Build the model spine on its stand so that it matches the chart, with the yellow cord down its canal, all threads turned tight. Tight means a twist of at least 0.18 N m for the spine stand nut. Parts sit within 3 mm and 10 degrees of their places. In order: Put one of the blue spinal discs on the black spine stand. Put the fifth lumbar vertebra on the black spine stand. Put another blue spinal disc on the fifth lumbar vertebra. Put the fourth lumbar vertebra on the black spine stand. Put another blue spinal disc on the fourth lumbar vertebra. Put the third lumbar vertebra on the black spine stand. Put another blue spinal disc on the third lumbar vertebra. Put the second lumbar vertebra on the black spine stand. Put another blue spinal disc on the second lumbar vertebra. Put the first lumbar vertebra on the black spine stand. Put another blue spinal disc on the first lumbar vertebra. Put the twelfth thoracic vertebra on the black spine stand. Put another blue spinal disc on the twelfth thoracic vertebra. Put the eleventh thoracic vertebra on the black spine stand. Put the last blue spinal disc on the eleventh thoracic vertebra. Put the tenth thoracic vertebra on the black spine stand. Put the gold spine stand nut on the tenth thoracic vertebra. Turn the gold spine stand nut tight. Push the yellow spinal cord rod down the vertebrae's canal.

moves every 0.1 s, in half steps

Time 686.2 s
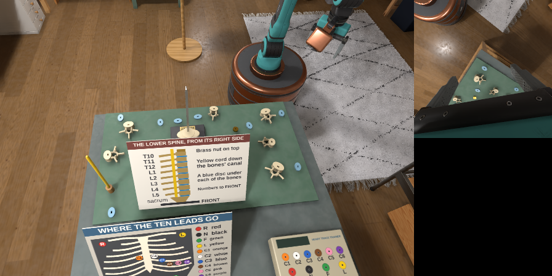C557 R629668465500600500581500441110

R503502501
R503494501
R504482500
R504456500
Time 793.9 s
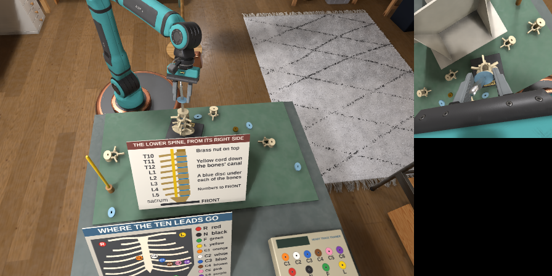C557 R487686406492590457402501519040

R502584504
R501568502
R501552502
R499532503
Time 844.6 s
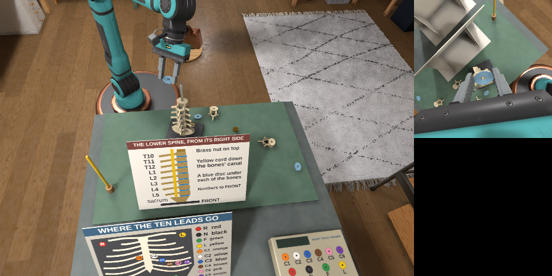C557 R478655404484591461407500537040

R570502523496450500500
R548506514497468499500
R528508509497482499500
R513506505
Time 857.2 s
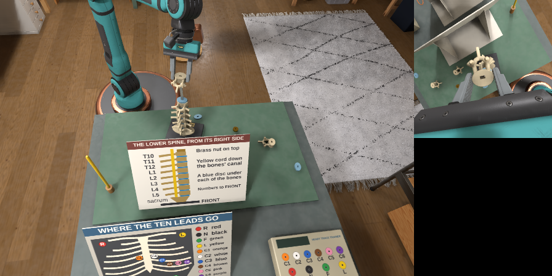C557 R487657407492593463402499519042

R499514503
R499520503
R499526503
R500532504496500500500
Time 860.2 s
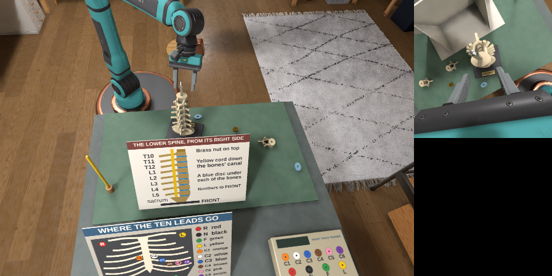C557 R489678416493592461402500518056

R522580538498480501500
R529612540497476499500
R533634544497472499500
R537644547497470499500
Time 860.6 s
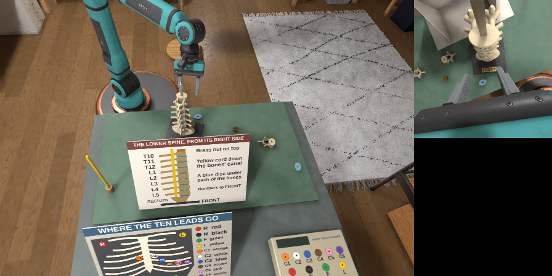C557 R493694422497591459400500506056

R537646549497468499500
R537642547497468499500
R532632541497468499500
R526620532497472499500
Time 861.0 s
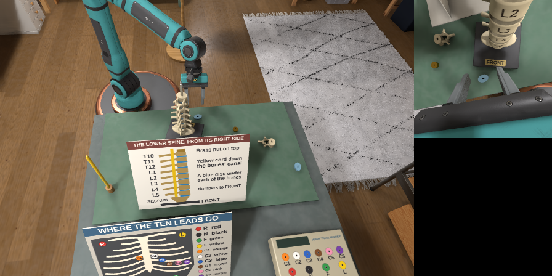C557 R499717429505590457401500489056

R518600525499478498500
R513582518500486500500
R507556510502492499500
R502536505
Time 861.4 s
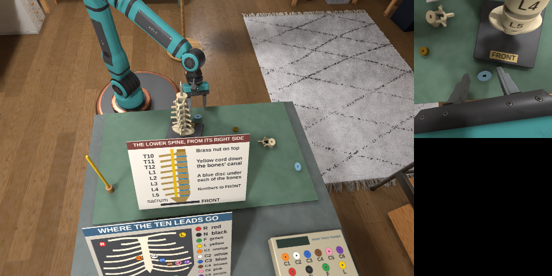C557 R502732432509590457402500479056

R500518504
R499506503
hold
hold
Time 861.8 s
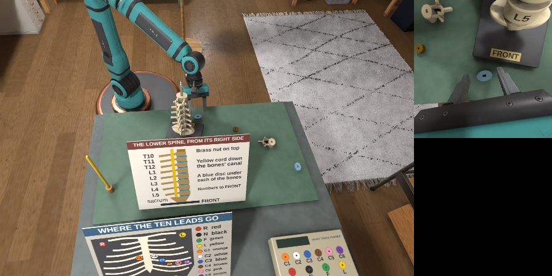C557 R502735433510590458402500478056

hold
R501510502
R502526499
R502542499
R500550500
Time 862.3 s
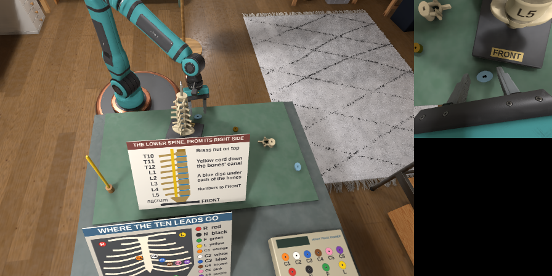C557 R502738432510590458402500478056

R499542503
R499532503
hold
hold
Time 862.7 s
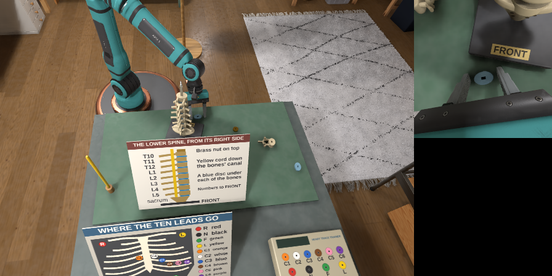C557 R502745432510590458402500478056

hold
hold
R501498502500500500480
hold
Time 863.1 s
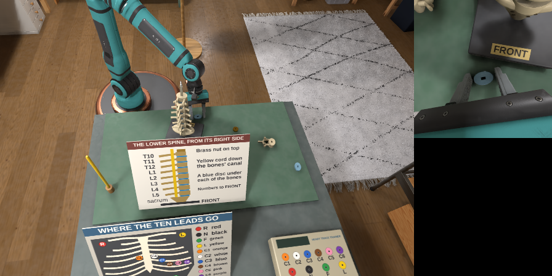C557 R502745432510590458402500478048

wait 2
R499498503
hold
R499492503
R499482503
R498458501498502501500
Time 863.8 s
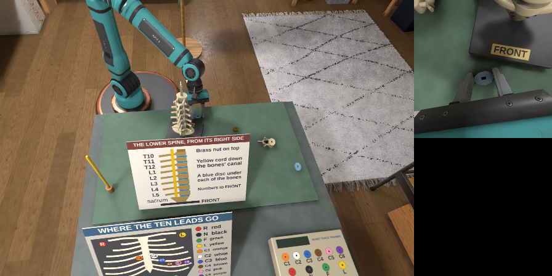C557 R502744432510590458402500478040

R497428497
R491394491500506500500
R486364484500512500500
R481346478500518500500
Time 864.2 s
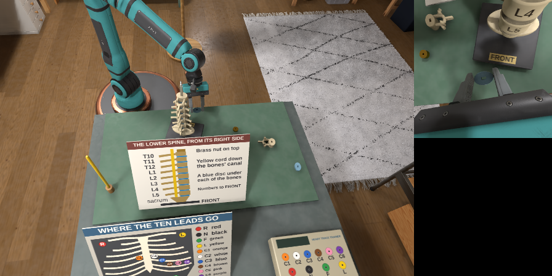C557 R501727430508590458402500482040

R481336471498522501500
R480332470498522501500
R481330467498524501500
R480330470500524500500
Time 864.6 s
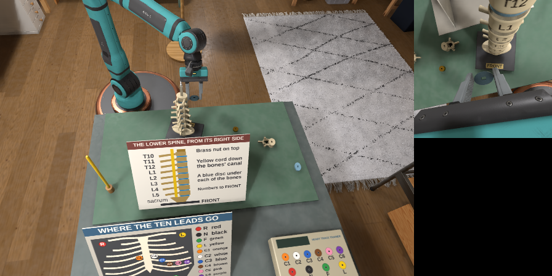C557 R498700425503590457400500494040

R482330469500522500500
R483332466498522501500
R480334461498520501500
R474346452498520501500
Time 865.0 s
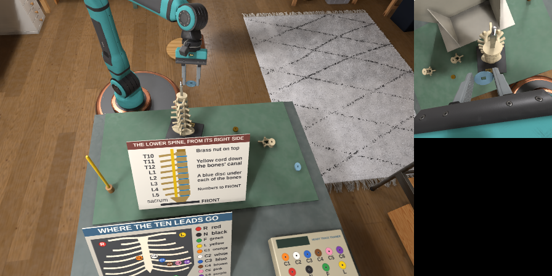C557 R495673419498590457400500506040

R469366446498518501500
R463394442498516501500
R460428441498516501500
R464460450498512501500
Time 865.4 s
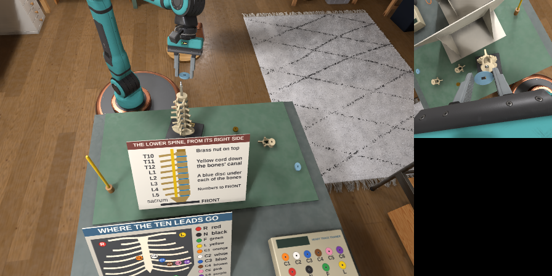C557 R489657410494590458401500515040

R473484464498510501500
R483498481
R492502493
hold
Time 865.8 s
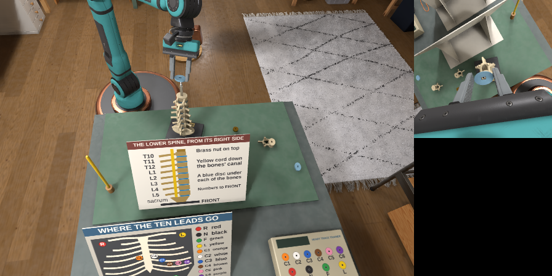C557 R486656406492590457402500518040

hold
hold
R501500502504500498500
R503502501508500499500
R503508501
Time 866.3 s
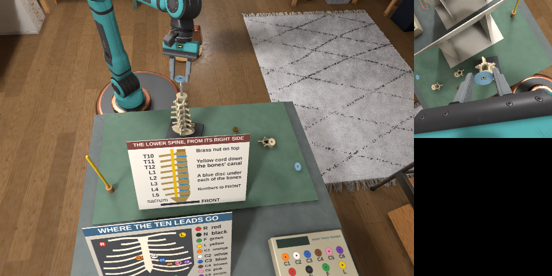C557 R487657406493591460402500518040

R503510501
R501514502
R499516503
R499522503
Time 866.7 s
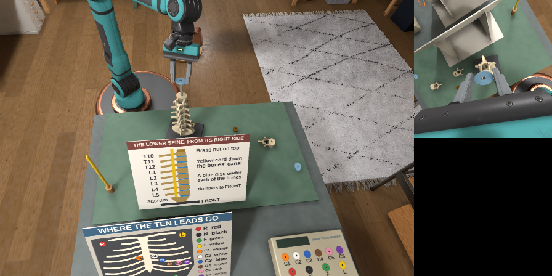C557 R487659406493592461402500518040

R499530503
R499536503496500500500
R500540504492500501500
R500544504
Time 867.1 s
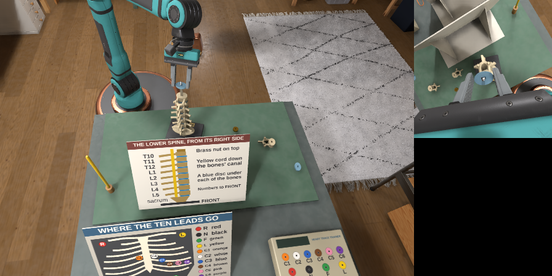C557 R487666406492591459402500518040

R500552504494498501500
R500550504
R500546504
R500534504500500500500
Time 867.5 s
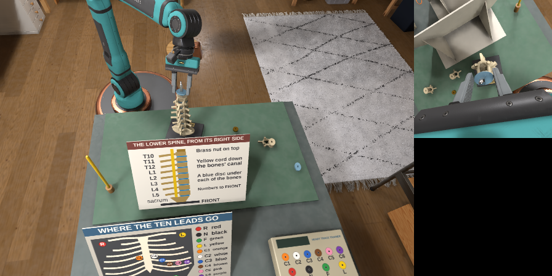C557 R487674406493590457402500518040

R499524503
hold
hold
hold
hold
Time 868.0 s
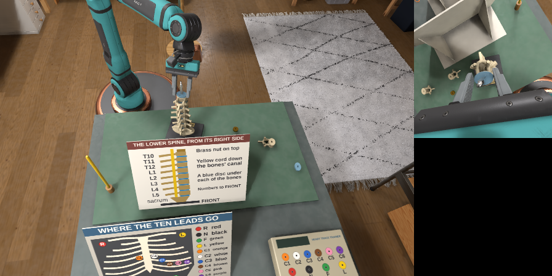C557 R487676406492590457402500518040

R500498504500500500515
hold
hold
hold
R501494506
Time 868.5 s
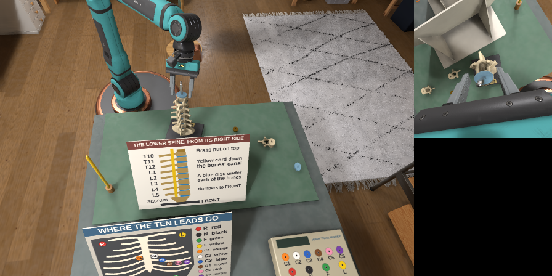C557 R487676406492590457402500518055

R502490514
R504482529
R507474545
R510472551
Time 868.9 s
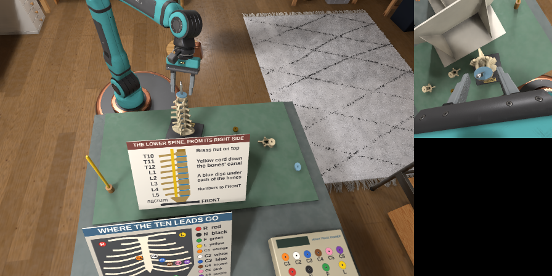C557 R487674409492590457402500518055

R512476545500502500500
R524490533500510500500
R544508520500522500500
R571530507500536500500
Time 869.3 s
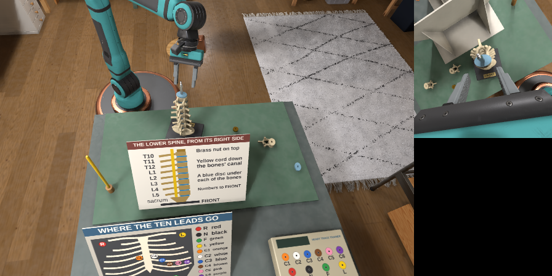C557 R491672415491590457402500522055

R599554497500548500500
R618570489502556499500
R629580485502560499500
R634584481502560499500
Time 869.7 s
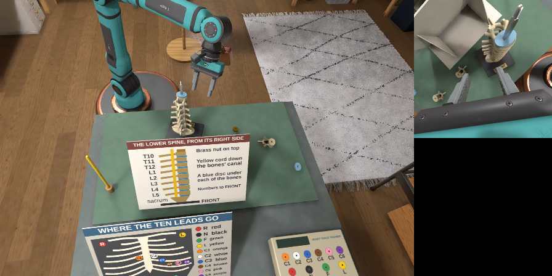C557 R505681414481590462411500546055

R635588478502560499500
R634588477500558500500
R634588477500558500500
R633588475499556498500
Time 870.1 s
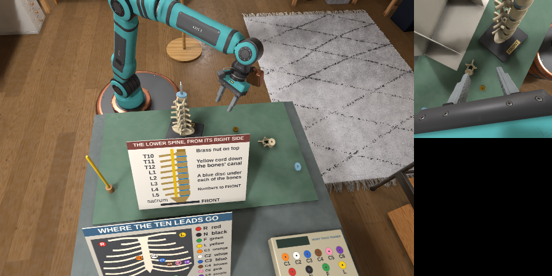C557 R530697410468591472434500576055

R635588474501556497500
R635588474501556497500
R636586471501556497500
R636586471500558500500
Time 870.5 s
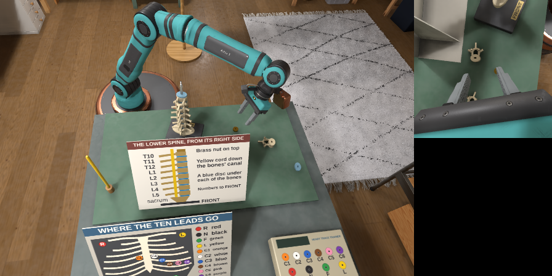C557 R553711405462591484462500592055

R634586472499558498500
R628582473500556500500
R616576476499552498500
R598566480500546500500
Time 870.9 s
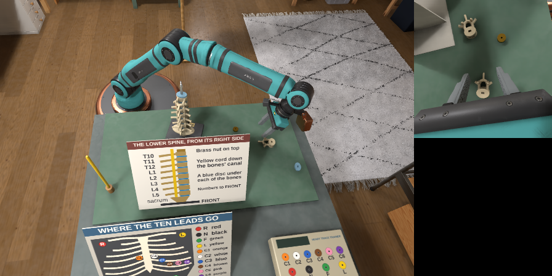C557 R574725401459591497493500600055

R578558484499538498500
R554546489500528500500
R534534493500518500500
R516520497
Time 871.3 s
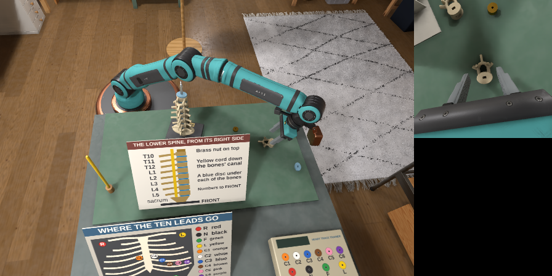C557 R585734398459591505512500599055

R508510499
hold
hold
hold
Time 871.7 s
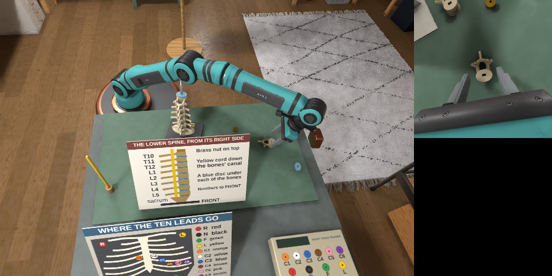C557 R586735398459591505513500599055

hold
hold
hold
R496496502
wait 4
R498510501
